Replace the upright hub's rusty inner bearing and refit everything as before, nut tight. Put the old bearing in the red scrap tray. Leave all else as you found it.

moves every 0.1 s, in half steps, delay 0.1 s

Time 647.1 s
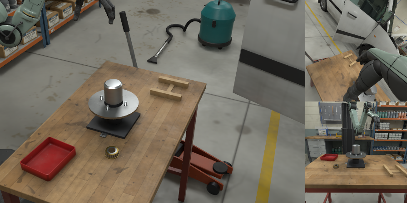C535 R443639589500600500600500505115t519487648i527625649m505626650r484626645e363652576

hold
B505500500
B516500500
B527500500
B530500500
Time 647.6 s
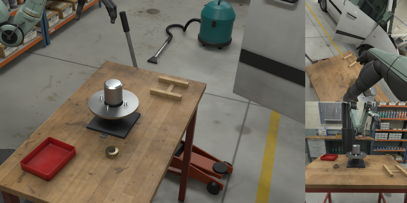C535 R448639589501600500600499505115t519487648i527625649m505626650r484626645e370652576

B524500500
hold
hold
hold
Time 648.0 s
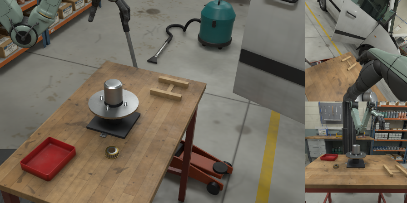C535 R456640589500600500600501505115t519487648i527625649m505626650r484626645e376652576

hold
hold
hold
hold
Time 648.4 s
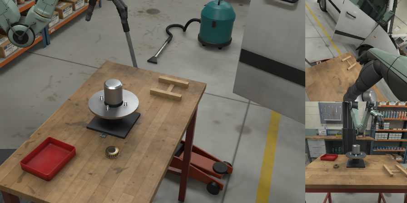C535 R456640589500600500600500505115t519487648i527625649m505626650r484626645e376652576

hold
hold
hold
R516516472499498502500t500502501i500498501m500498500r500498500
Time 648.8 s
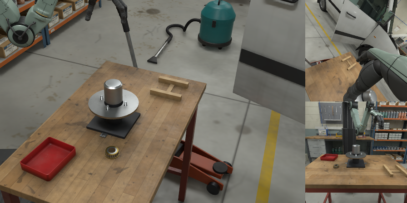C535 R455639589500600500600500505115t519487648i527625649m505626650r484626645e376652576

R527532442496498502500t500505501i500495501m500494500r500495500
R532540423497498500500t500508501i500492501m500491500r500491500
R532544413499498502500t500510500i500490500m500490500r500490500
R529546411t500511500i500490500m500489500r500489500
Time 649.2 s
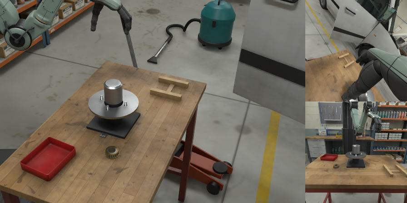C535 R462648574498600498600502507102t520496649i527616650m505617650r484617645e375652569

R526548411t500505501i500499500m500498500r500495500
R520550409t500522501i500489501m500493500r500495500
R514550407t500502500i500498500m500498500r500499500
R509548406m500497500r500498500
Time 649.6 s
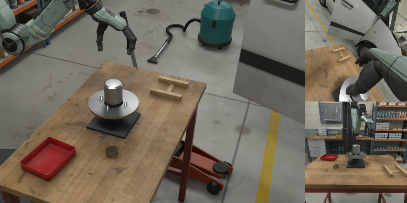C535 R466658554498600498600502508077t520512650i527606651m505609650r484610645e372653561

R504548407501502498500t500501499i500499499m500497500
R498550408502504497500t500496499i500501499m500499500
R496552414501504496500m500501500
R496562446i500502500m500501500
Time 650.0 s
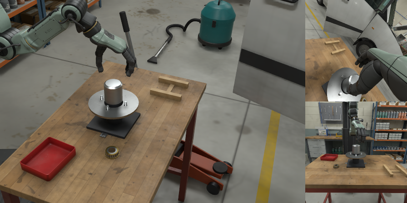C535 R467670533499600500600501506083t519506649i527608650m505608650r484610645e368654554

R498572483t500502500i500497500m500498500r500498500
R499562502t500507500i500493500m500494500r500495500
R499544504t500511500i500490500m500491500r500492500
R502522501t500512500i500489500m500489500r500490500
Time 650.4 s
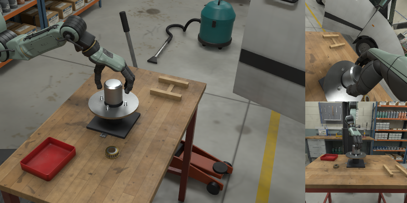C535 R466683531500600500600500505073t520510648i527602650m505603650r484605645e363656555

R500506500t500511500i500489500m500489500r500489500
Rt500499500i500499500m499500500
Rt500512499i500495500m500499499
Rt502532494i500485498m500493498
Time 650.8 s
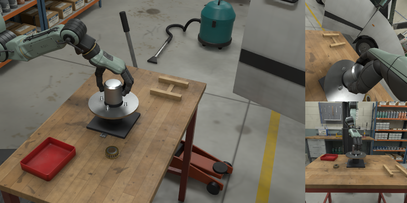C535 R466683531500600500600500505063t520515649i527596650m505598650r484594645e362657556

Rt504549486i499474495m501487497
Ri499474495m501487497
Rt504549484i499469493m501482496r500498500
Rm501481496r500495500
hold
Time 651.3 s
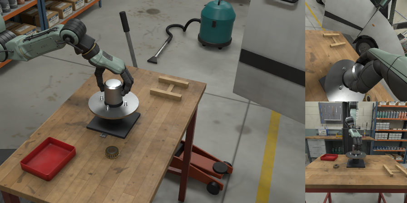C535 R466684531500600500600500505058t520520648i528595650m505598649r484593645e362657556

R503498500t504545486i499471494m501483497
R503488500t503542488i499474495m501484497
R503478500t503538490i499476495m501485497
R503466500501500498500t502535491i498478496m500486497
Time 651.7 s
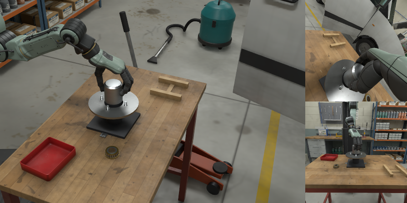C535 R466683531499600500600501505058t520519649i528595650m505597650r484590645e363656555

R500464500t502532493i498480497m500487498
R499460502t502529494i498481497m501488498
R500452500i499482497
R500446500t501528494
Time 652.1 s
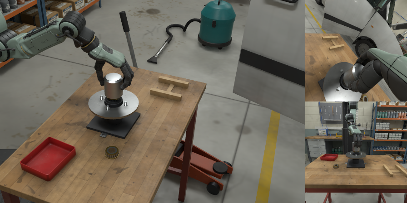C535 R466674531500600500600500505058t520519649i527595650m505597650r484589645e366655554

R500444500t502533492i499479496m501487497
R500462500t503539490i499476495m501485497
Rt503543487i499473494m501484496
Rt503544487m501483496
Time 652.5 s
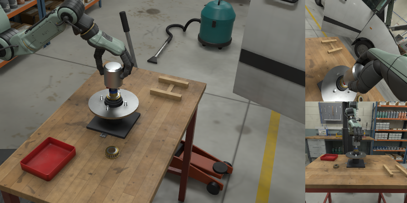C535 R466665531500600500600500505058t520519649i528595650m505597650r484589645e369653553

hold
R502496497t503543487m501484496
R517480488500498500500t503541489i499475495
R536470473500496500500t502538490i499476495m501485497
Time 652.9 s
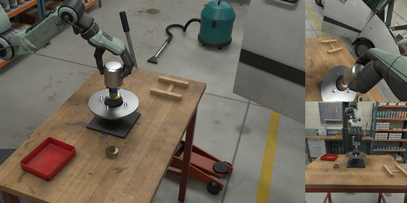C535 R467664531500600500600500506058t520519649i528595650m505597650r484589645e370653552

R555486454500494500500t502536491i499477496m501486497
R567512443498492499500t502534492i498479496
R566536440498492499500t502533492m501487497
R561552441498492499500t502532493i499480497
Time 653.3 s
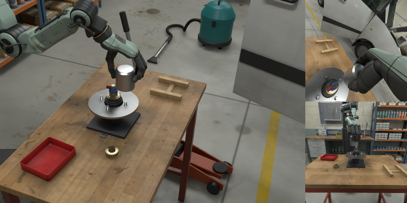C535 R481665519499600500599501512058t520519649i528595650m505597650r484589645e382644544

R552566446498492499500
R542576452497492498500
R531584456498492496500t502534492i499479496
R524590463498494496500t502536491i498478496m501486497
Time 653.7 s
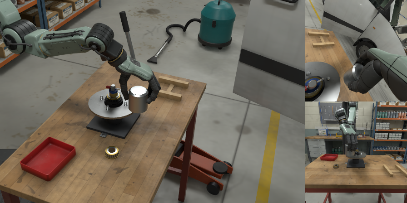C535 R491681508499600499598501518058t520519649i528595650m505597650r484589645e388638538

R515594471497494498500t502538490i498477495
R506594479497492498500t503539490i498476495m501485497
R501588488i499476495
R501576496
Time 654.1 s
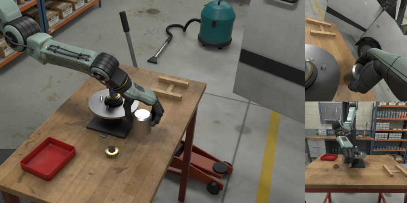C535 R493701502500600498597500523058t520519649i527595650m505597650r484589645e391633534

R500556500
R500538500t502530494i499482497m501489498
R500522500t500510499i499494500m500496500
R499510502t500499500i500501500m500501500
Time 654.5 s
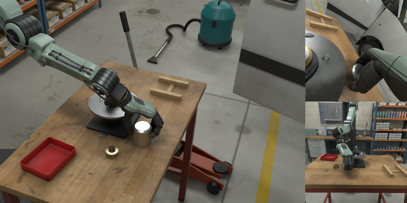C535 R494711502500600498597500523059t520518649i528595650m505597650r484589645e393631533

Rr500501500
Ri500501500m500501500r500502500
Rt501500500m500501500
Rt500498500i500503500m500503500r500504500
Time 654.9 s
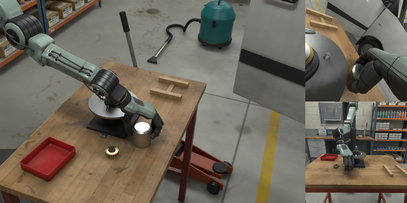C535 R494711502501600498597500523063t520516649i528597650m505599650r484591645e393631533

Rt500493500i500507500m500507500r500509500
Rt499489500i499510500m501509500r500513500
Rt500489500i499510500m501510500r500514500
Ri500507500r500510500
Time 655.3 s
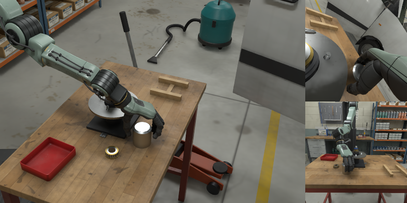C535 R494711502501600498597500523082t520507649i527607650m505608650r484604646e393631533

Ri500503500
R500496500t500499500i500500499m500500499
R500484500i500499500m500498500
R498468499m500497500
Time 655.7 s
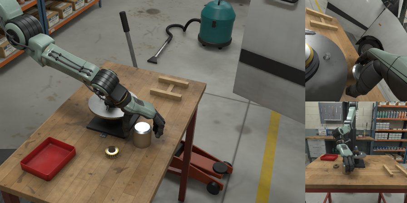C535 R494709502501600498597500523088t520503649i527609650m505611650r484609646e392632533

R498450499m500498500
R498442503
R485450516
R476468524
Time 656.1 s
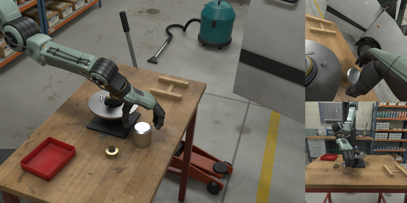C535 R493699503501600498597499523087t520503649i527609650m505609650r484609646e390634534

R484486518
hold
R500502500
hold
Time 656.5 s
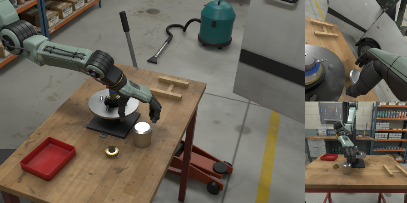C535 R490696506501600498597500523087t520503649i527609650m505609650r484609646e386639537

hold
Rt500497500i499504500m500490498r500497500
Rt500492500i496509500m500464484r500473493
Rt500487500i494513499m501450462r501451473
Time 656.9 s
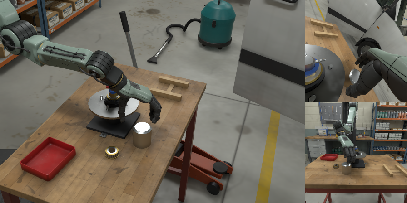C535 R490696506501600498597500523085t520500649i526613650m505595646r484601645e386639537

Rt500487499i494512498m502458449r502447446
Rm502479461r502467445
Rm501494481r502488467
Rm501498492
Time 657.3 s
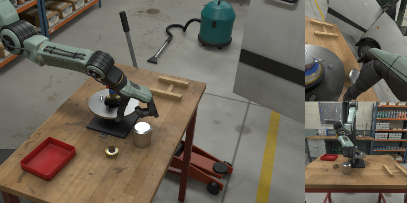C535 R490696506501600498597500523083t520488648i520625648m508553595r486548586e386639537

Rm500500495r501500494
R496492502501496498500t500506501i500498501m500500496r500501495
R481466511504482498500t500510501i499494501
R464444520506466495500t500512501i500491502
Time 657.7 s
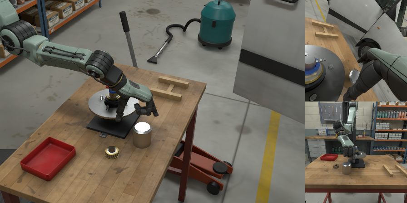C535 R488693507502600499596499528076t520493649i520622649m508553590r487549580e385639537

R443438532509450492500t500511500i500490501
R428442541512438491500t500511500i500490500
R425446548515434491500t500510500i500490500
R428452553515434491500t500510496i500490500
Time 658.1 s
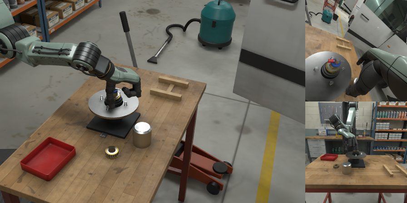C535 R475680516508599508575489565055t520507649i520609650m508552590r487549580e380642535

R431460563513432493500t500511489i499490495
R441478563512440494500t501511484i500489489
R468518548508466499500t501507486i501490484
R490548533504488501500t501504490i501496492
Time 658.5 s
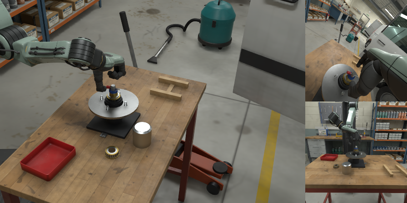C535 R463677529508598518543480588034t521521634i520594639m508552590r487549580e379643536

R501552518t501505495i501497492
R503536510t501507497i501496494
R502518504t501504499i501496495
Rt500501499i501496498
